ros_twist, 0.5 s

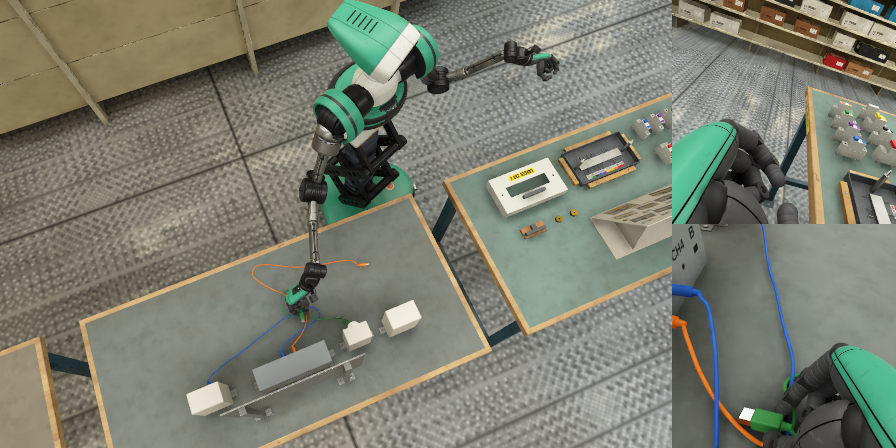R 366 -743 19, 44 -14 -89, -57 -81 -15, 4, tips 15 34 124, 15 62 126, 6 43 74, -10 40 66, -22 39 60. L 442 591 255, 82 1 -57, 0 -100 -2, 6, tips 18 -32 106, 18 -62 108, 6 -43 74, -10 -40 66, -22 -39 60. Base. Camera 755 -925 1948, -27 25 -93, 71 71 -1

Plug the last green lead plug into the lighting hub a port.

right_twist: {linear: {x: 0.000, y: 0.000, z: 0.000}, angular: {x: 0.00, y: 0.00, z: 0.00}}
right_gripper: {position: 0.000}
right_thumb: {thumb_x: 0.002, thumb_y: 0.023, thumb_z: -0.007}
right_index: {index_x: 0.004, index_y: -0.022, index_z: -0.007}
right_middle: {middle_x: 0.000, middle_y: 0.000, middle_z: -0.006}
right_ring: {ring_x: 0.000, ring_y: 0.001, ring_z: -0.006}
right_little: {little_x: 0.001, little_y: 0.000, little_z: -0.004}
left_twist: {linear: {x: 0.000, y: 0.000, z: 0.000}, angular: {x: 0.00, y: 0.00, z: 0.00}}
left_gripper: {position: 0.006}
left_thumb: {thumb_x: 0.000, thumb_y: 0.000, thumb_z: 0.000}
left_index: {index_x: 0.000, index_y: 0.000, index_z: 0.000}
left_middle: {middle_x: 0.000, middle_y: 0.000, middle_z: 0.000}
left_ring: {ring_x: 0.000, ring_y: 0.000, ring_z: 0.000}
left_little: {little_x: 0.000, little_y: 0.000, little_z: 0.000}
cmd_vel: {linear: {x: 0.000, y: 0.000}, angular: {z: 0.000}}
